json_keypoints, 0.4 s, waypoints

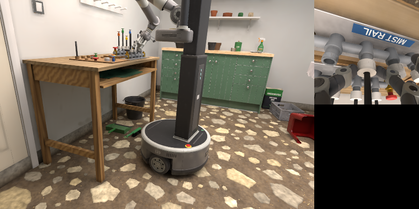R 509 -119 930, 42 27 -86, -47 88 5, 32, tips 0 -29 176, 30 94 176, 0 27 178, -30 95 176. Base. Camera -606 1357 999, 48 -81 -32, -85 -52 5
{"arm": {"points": [458.6, -152.1, 1033.3, 521.4, -142.2, 928.2, 497.0, -96.2, 930.9], "thumb": [0.0, -28.9, 175.6], "index": [30.3, 94.2, 176.2], "middle": [0.0, 26.6, 178.3], "ring": [-30.3, 95.0, 175.9]}, "base": [0.0, 0.0, 0.000]}

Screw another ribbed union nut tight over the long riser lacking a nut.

{"arm": {"points": [476.5, -169.5, 1033.6, 534.8, -140.0, 928.3, 487.4, -100.2, 931.4], "thumb": [0.0, -33.1, 175.5], "index": [30.3, 94.1, 176.3], "middle": [0.0, 30.8, 178.2], "ring": [-30.3, 94.6, 176.1]}, "base": [0.2, 0.0, 0.000]}
